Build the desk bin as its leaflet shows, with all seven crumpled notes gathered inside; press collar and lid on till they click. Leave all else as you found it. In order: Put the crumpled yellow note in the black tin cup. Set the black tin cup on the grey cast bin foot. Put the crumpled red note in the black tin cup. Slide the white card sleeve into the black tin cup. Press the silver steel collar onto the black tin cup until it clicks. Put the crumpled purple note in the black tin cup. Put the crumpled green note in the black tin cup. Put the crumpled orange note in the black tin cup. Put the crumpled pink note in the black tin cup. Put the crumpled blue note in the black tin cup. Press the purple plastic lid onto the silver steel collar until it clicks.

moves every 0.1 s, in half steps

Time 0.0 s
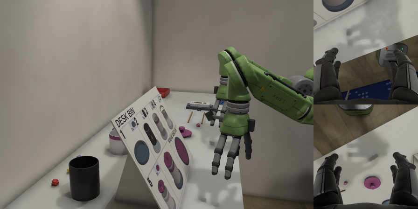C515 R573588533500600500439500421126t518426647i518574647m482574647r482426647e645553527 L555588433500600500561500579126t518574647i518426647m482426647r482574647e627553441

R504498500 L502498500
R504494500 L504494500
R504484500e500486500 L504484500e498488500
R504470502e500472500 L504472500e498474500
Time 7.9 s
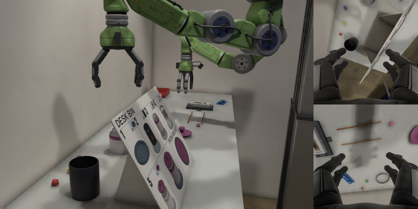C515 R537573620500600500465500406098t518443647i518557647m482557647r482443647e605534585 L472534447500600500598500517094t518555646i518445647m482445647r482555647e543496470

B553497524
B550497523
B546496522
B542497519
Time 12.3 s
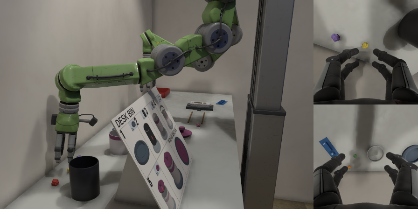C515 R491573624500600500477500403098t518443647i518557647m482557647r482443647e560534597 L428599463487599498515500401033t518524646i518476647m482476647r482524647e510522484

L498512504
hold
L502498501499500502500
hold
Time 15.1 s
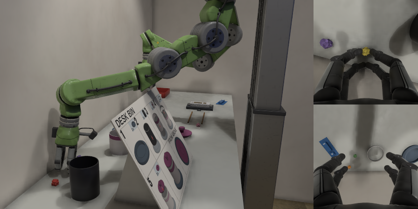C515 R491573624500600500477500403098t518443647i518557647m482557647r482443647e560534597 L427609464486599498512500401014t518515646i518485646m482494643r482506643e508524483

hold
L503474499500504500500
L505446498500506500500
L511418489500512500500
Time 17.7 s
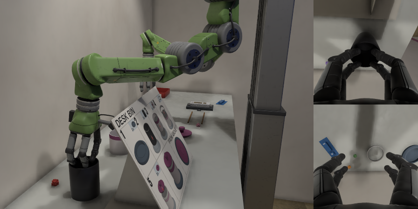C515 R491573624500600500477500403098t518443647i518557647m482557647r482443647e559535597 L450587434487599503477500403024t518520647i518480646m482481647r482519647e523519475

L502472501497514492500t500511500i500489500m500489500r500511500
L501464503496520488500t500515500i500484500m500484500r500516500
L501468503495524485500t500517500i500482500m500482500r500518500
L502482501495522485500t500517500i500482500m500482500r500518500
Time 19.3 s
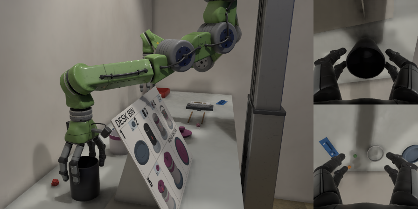C515 R491573624500600500477500403098t518443647i518557647m482557647r482443647e559535597 L451596434501600500457501410094t518555647i518445647m482445646r482555646e515517473

L502522501
hold
hold
Lt500496500i500502500m500503500r500497500
Lt500491500i500508500m500509500r500491500
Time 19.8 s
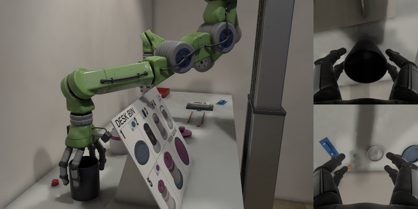C515 R491573624500600500477500403098t518443647i518557647m482557647r482443647e559535597 L451598434500600500457500410093t518554647i518446647m482446646r482554646e515518472

Lt500488500i500511500m500513500r500487500
Li500511500m500513500r500487500
Lt500495500i500511500m500511500r500489500
Lt500504500i500500499m500501500r500499500
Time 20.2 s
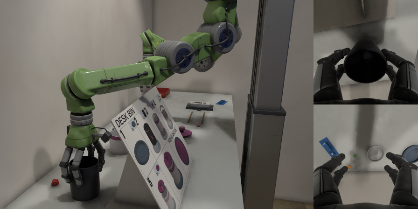C515 R491573624500600500477500403098t518443647i518557647m482557647r482443647e559535597 L451598434500600500457500410072t518544647i518456647m482456646r482544646e515518473

Lt500499500i500510499m500512499r500488499
Lt500491499i500522497m500523497r500476497
Lt500483498i500530494m500531494r500468494
Lr500467493
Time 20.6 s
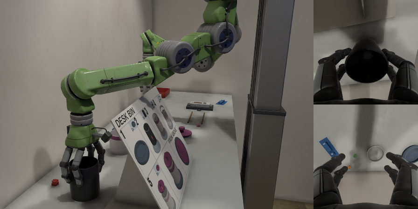C515 R491573624500600500477500403098t518443647i518557647m482557647r482443647e559535597 L451598434500600500457500410068t519544647i518460646m482460646r482544646e515518473

Lm500528494
hold
hold
L502474505
L501452518
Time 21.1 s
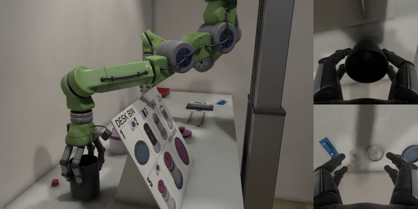C515 R491573624500600500477500403098t518443647i518557647m482557647r482443647e559535597 L451595434500600500457500410068t519544647i518460646m482460646r482544646e516518473

L500442548
L500444580
L497446598
L497450602
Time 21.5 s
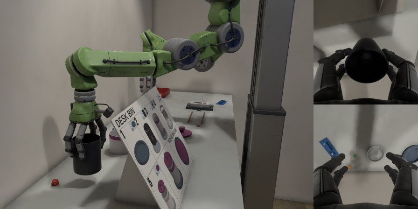C515 R491573624500600500477500403098t518443647i518557647m482557647r482443647e559535597 L450584450500600499457499410068t519544647i518460646m482460646r482544646e520517480

L497454602
L496456604
L500460606
L504464607
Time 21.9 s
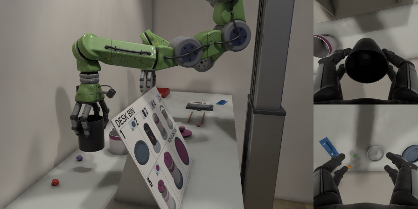C515 R491573624500600500477500403098t518443647i518557647m482557647r482443647e559535597 L449576469500600499457499410068t519544647i518460646m482460646r482544646e524515488

L506470608
L507476611
L511482612
L513488611
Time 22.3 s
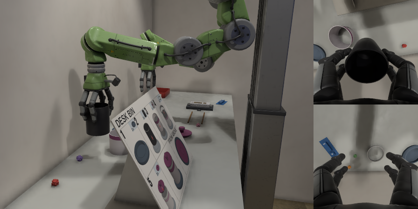C515 R491573624500600500477500403098t518443647i518557647m482557647r482443647e559535597 L450571494500600499457499409068t519544647i518460646m482460646r482544646e527515494

L513494611
L515498612
L518502611
L520506610
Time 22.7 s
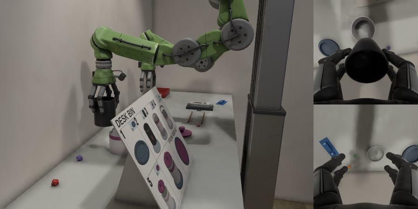C515 R491573624500600500477500403098t518443647i518557647m482557647r482443647e559535597 L452571514500600499457499410068t519544647i518460646m482460646r482544646e528517500

L523512609
L524516607
L524522605
L528526602
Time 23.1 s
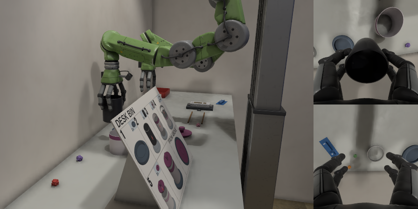C515 R491573624500600500477500403098t518443647i518557647m482557647r482443647e559535597 L457575539500600499458499409068t519544647i518460646m482460646r482544646e527519506

L531534599
L532540597
L530544590
L528542580
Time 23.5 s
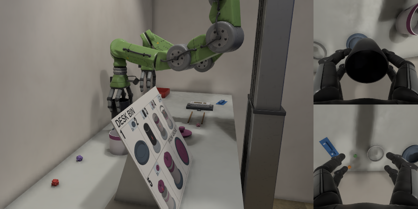C515 R491573624500600500477500403098t518443647i518557647m482557647r482443647e559535597 L463584558500600499457499409068t519544647i518460646m482460646r482544646e526522513

L519540553
L512536529
L505522509
hold
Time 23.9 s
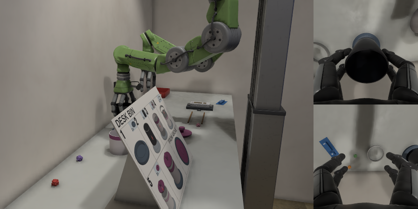C515 R491573624500600500477500403098t518443647i518557647m482557647r482443647e559535597 L465590565500600499457499410068t519544647i518460646m482460646r482544646e525525517

hold
hold
hold
hold
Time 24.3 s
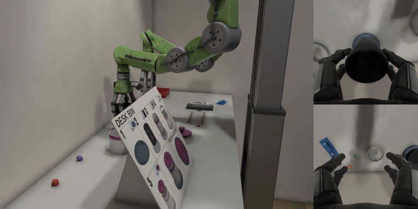C515 R491573624500600500477500403098t518443647i518557647m482557647r482443647e559535597 L465590564500600500457500410068t519544647i518460646m482460646r482544646e525525516

L501500498
hold
hold
hold
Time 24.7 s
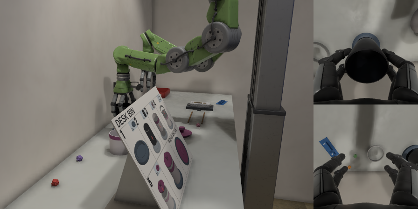C515 R491573624500600500477500403098t518443647i518557647m482557647r482443647e559535597 L465590564500600500457500410068t519544647i518460646m482460646r482544646e525525516

L501506498
L501514498
L501514498
L503510499
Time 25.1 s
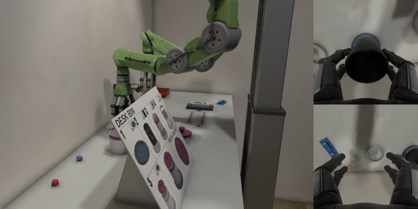C515 R491573624500600500477500403098t518443647i518557647m482557647r482443647e559535597 L465593564500600500458500409068t519544647i518460646m482460646r482544646e525525516

L502506501
L503506499
L503506499
L503508499
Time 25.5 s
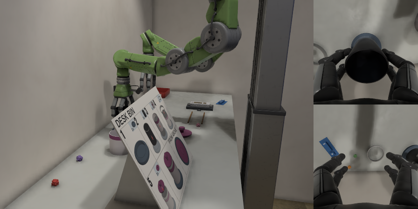C515 R491573624500600500477500403098t518443647i518557647m482557647r482443647e559535597 L465595564500600500457500410068t519544647i518460646m482460646r482544646e525526517

L501508498
L501510498
hold
hold
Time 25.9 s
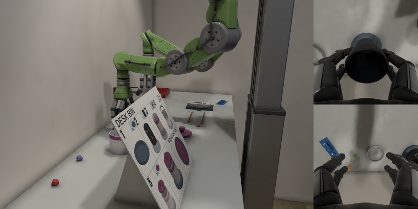C515 R491573624500600500477500403098t518443647i518557647m482557647r482443647e559535597 L465596564500600500457500409068t519544647i518460646m482460646r482544646e525526517

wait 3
Lt500489499i501520497m501521496r501475496
Lt500496500i500507500m500507500r500491500
Lt500501500i500499500m500499500r500501500
Lt500501500i500499500m500499500r500501500
Lt500502500i500499500m500499500r500501500
Lt500502500i500498500m500498500r500502500
Lt500504500i500494500m500494500r500504500
Li500494500m500494500
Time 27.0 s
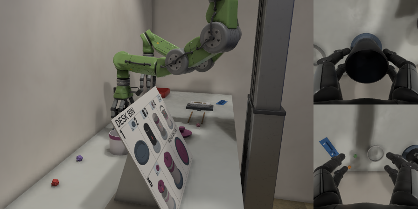C515 R491573624500600500477500403098t518443647i518557647m482557647r482443647e559535597 L465597564500600500457500410079t519549647i518454647m482454647r482548646e525526517

Lt500501500i500496500r500501500
hold
L501496498
L501478498
L503456499
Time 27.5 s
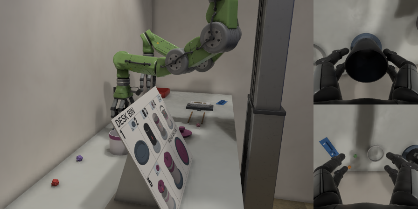C515 R491573624500600500477500403098t518443647i518557647m482557647r482443647e559535597 L465596564500600500457500410081t519549647i518452647m482451647r482549646e525526517

L501438498
L503432499
L503442499
L501456498
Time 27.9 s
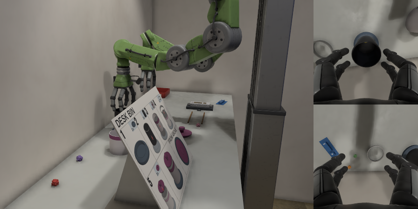C515 R491573624500600500477500403098t518443647i518557647m482557647r482443647e559535597 L465582564500600500457500410081t519549647i518452647m482451647r482549646e526523516

L501476498
hold
hold
hold
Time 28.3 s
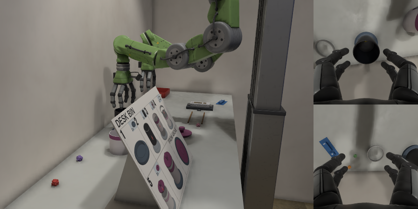C515 R491573624500600500477500403098t518443647i518557647m482557647r482443647e559535597 L465580564500600500457500410081t519549647i518452647m482451647r482549646e525522516

L495492474t500496500i500503500m500503500r500497500
L487486447t500490500i500508500m500508500r500491500
L477484417t500488500i500512500m500512500r500488500
L473490401499500502500t500490500i500512500m500512500r500488500
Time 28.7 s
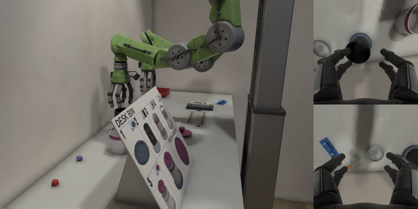C515 R491573624500600500477500403098t518443647i518557647m482557647r482443647e559535597 L462578555500600500457500410066t519540647i518459647m482458647r482542646e526522512

L469498390t500490500i500512500m500512500r500488500
L470508388499500502500t500488500i500512500m500512500r500488500
L470516388t500498500i500503500m500503500r500497500e504502465
L469522390499500502500t500492498i500513497m500513497r500488497e499502470
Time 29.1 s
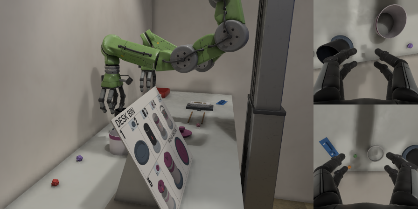C515 R491573624500600500477500403098t518443647i518557647m482557647r482443647e559535597 L456579533499600501457500410041t519528647i518471647m482471647r482529647e528523504

L468526392t500496500i500504500m500504500r500496500e496504472
L470528393499500502500t500494499i500507499m500507499r500493499e492506473
L468524392t500488497i500516496m500516496r500484496e487504473
L471524391t500501501i500499501m500499501r500501501e483502474
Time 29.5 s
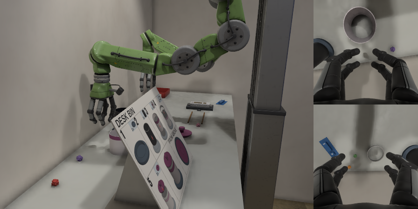C515 R491573624500600500477500403098t518443647i518557647m482557647r482443647e559535597 L449584510498600501457501410023t519521645i518481645m482481645r482519645e527523499

L471526391499498502500i500494502e478502474
L468526392t500506502
L468526392498500504500
L469524390
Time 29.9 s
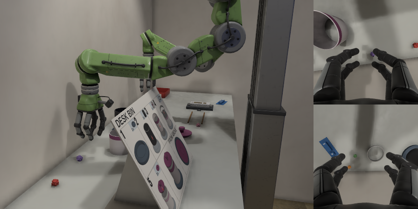C515 R491573624500600500477500403098t518443647i518557647m482557647r482443647e559535597 L443589491498600502458501409032t519524647i518476647m482476647r482524647e521524492

L470524393
L470524393499500502500
L470524393
L468524392498500504500
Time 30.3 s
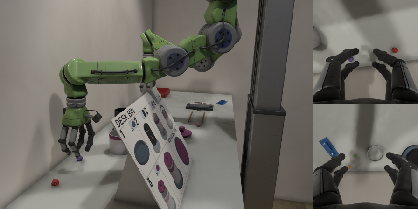C515 R491573624500600500477500403098t518443647i518557647m482557647r482443647e559535597 L436596466497600502457501410033t519524647i518476647m482476647r482524647e512522484

L469522397
L472520404
L479514424498500504500
L486510449
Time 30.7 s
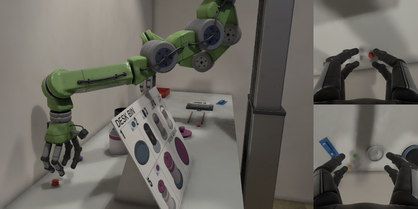C515 R491573624500600500477500403098t518443647i518557647m482557647r482443647e559535597 L430600446496600503457501410033t519524647i518476647m482476647r482524647e502518473

L495504474
L499498491
hold
hold
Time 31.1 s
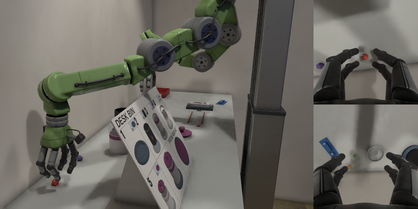C515 R491573624500600500477500403098t518443647i518557647m482557647r482443647e559535597 L430601442495600502457500410033t519524647i518476647m482476647r482524647e501517471

hold
hold
L501498503
hold
L503498503
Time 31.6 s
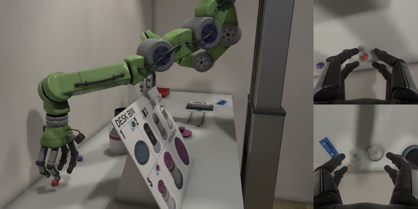C515 R491573624500600500477500403098t518443647i518557647m482557647r482443647e559535597 L429601442495600502457500410033t519524647i518476647m482476647r482524647e501517471

hold
hold
hold
L501518503
L501538503
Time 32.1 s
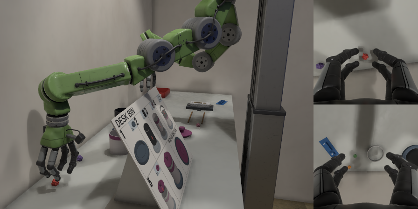C515 R491573624500600500477500403098t518443647i518557647m482557647r482443647e559535597 L429602443495600502457499410033t519524647i518476647m482476647r482524647e500517471

L503546503
L502536501
L504520502
L504506502
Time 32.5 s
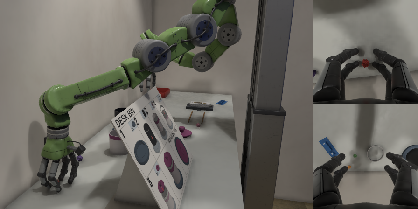C515 R491573624500600500477500403098t518443647i518557647m482557647r482443647e559535597 L429610443495600502457500410033t519524647i518476647m482476647r482524647e498517470

hold
Lt500497500i500503500m500503500r500497500
Lt500491500i500508500m500509500r500491500
Lt500487500i500512500m500513500r500488500
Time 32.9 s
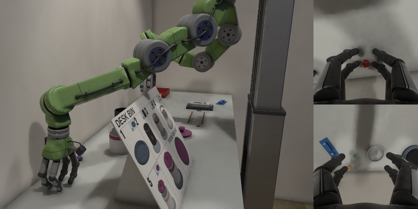C515 R491573624500600500477500403098t518443647i518557647m482557647r482443647e559535597 L430610443495600502457500410030t519522647i518477647m482477647r482523647e498517470

Lt500497499i500503499m500503499r500497499
Lt500497498i500506498m500507497r500494497
Lt500495497i500509496m500512495r500488495
Lt500492496i500512495m500515494r500485494
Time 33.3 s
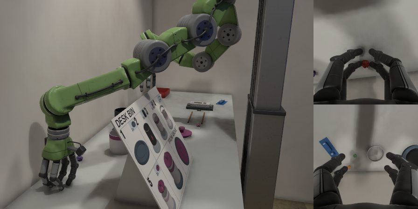C515 R491573624500600500477500403098t518443647i518557647m482557647r482443647e559535597 L429611443495600502457500410009t519513645i518487645m482483646r482517646e498517470

Lt500494498r500486495
Li500504498
Lt500499500i500502500
hold
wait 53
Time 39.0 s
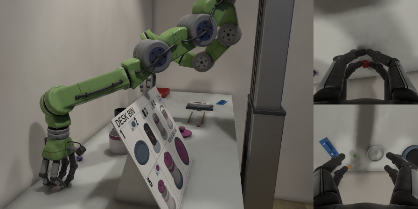C515 R491573624500600500477500403098t518443647i518557647m482557647r482443647e559535597 L429611443495600502457500410000t519508643i518494642m482484646r482517646e498517470

L503472508
Re497502501 L507448520e523500518
L518440552
L529444583
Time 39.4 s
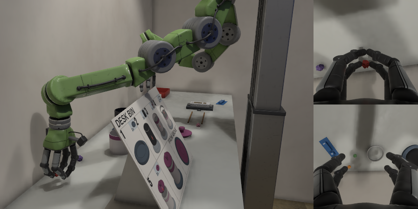C515 R491573624500600500477500403098t518443647i518557647m482557647r482443647e559535597 L430603447494600502457499410000t519508643i518494642m482484646r482517646e503519474

L536450603
L534448607
L534452607
L533452606
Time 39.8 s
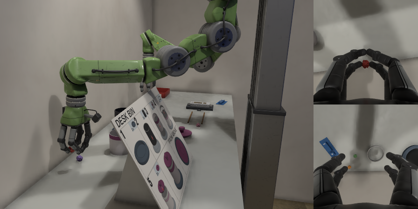C515 R491573624500600500477500403098t518443647i518557647m482557647r482443647e559535597 L437592468494600501458498409000t519508643i518494642m482484646r482517646e515523486

L533456606
L534458609
L535462609
L535466611
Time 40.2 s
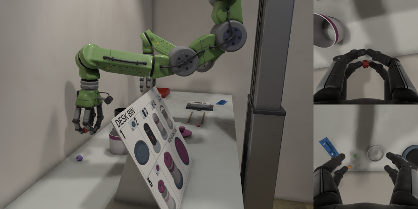C515 R491573624500600500477500403098t518443647i518557647m482557647r482443647e559535597 L442585487494600501458498409000t519508643i518494642m482484646r482517646e524523493

L537474612
L536480614
L536486614
L536488614503500499500
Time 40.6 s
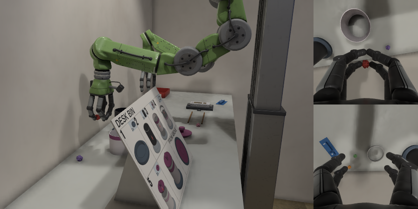C515 R491573624500600500477500403098t518443647i518557647m482557647r482443647e559535597 L449580510494600501458498409000t519508643i518494642m482484646r482517646e529524499

L538494615
L536498614
L536498614
L537498612503500499500
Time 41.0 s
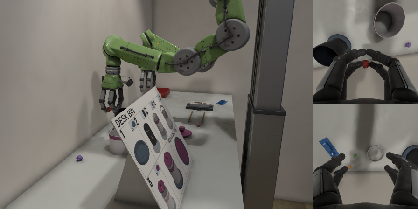C515 R491573624500600500477500403098t518443647i518557647m482557647r482443647e559535597 L457579536495600501458499409000t519508643i518494642m482484646r482517646e530525505

L536498614
L536502608
L531512593
L524524568
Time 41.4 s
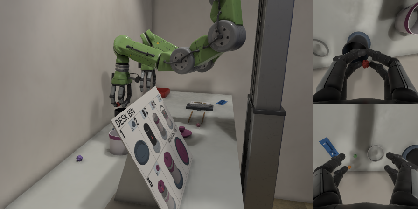C515 R491573624500600500477500403098t518443647i518557647m482557647r482443647e559535597 L463580558495600501458499409000t519508643i518494642m482484646r482517646e529525512

L515536538
L507538516i500501499
L503526503t500502501i500498501m500510497r500490497
L501508498t500508502i500491503m500502499r500498499
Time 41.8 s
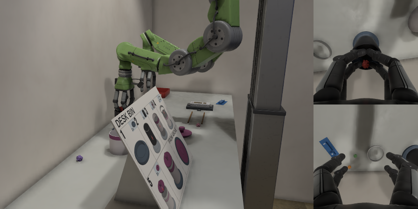C515 R491573624500600500477500403098t518443647i518557647m482557647r482443647e559535597 L465587564495600502458499409000t519508644i518494642m482484646r482517646e528527515

Lt500511503i500487504m500497501r500503501
Lt500509502i500488503m500496500
Lr500503500
Lm500498500
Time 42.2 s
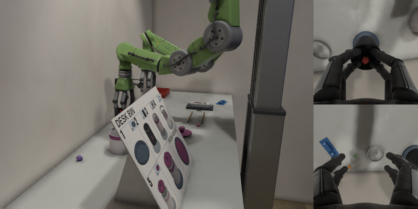C515 R491573624500600500477500403098t518443647i518557647m482557647r482443647e559535597 L465587564495600502458500409021t519519646i518482646m482481646r482519647e528527514

Lr500501500
hold
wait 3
L502500496
Li500498501
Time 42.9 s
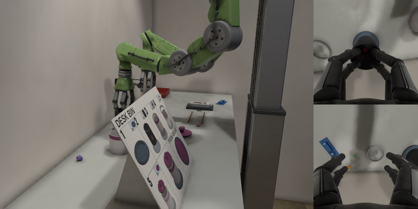C515 R491573624500600500477500403098t518443647i518557647m482557647r482443647e559535597 L465587564495600502458500409024t519520646i518480646m482479647r482521647e528527514

hold
Li500499500
hold
R502498494 L503496497t500504500i500497500m500497500r500502500
